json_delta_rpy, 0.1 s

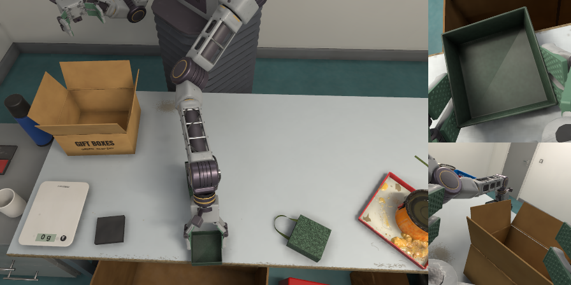R 500 -89 320, 6 100 -7, 100 -6 0, 112. L 645 690 22, 35 41 -84, 76 -65 0, 90. Camera 819 927 968, -38 -43 -82, -74 68 -1

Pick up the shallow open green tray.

{"left": {"position": {"x": 1.0, "y": 0.4, "z": 8.3}, "rotation": {"roll": 1.2, "pitch": -1.1, "yaw": -0.5}, "grip": 0.77}}
